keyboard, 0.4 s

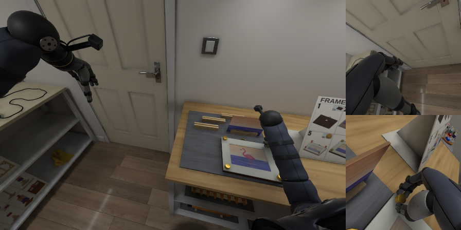R 481 539 383, 0 100 1, 100 0 6, 13, tips 14 32 124, 24 60 125, 7 61 125, -10 43 56, -22 42 51. L -295 245 412, 0 100 0, 29 0 -96, 96, tips 15 12 123, 21 -106 124, 4 -106 125, -13 -107 122, -28 -104 102. Base. Camera 586, 0 66 75, 100 0 0

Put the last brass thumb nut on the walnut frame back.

R> q2 x2 thumb -3 -13 4 index 2 7 1 middle 0 6 2
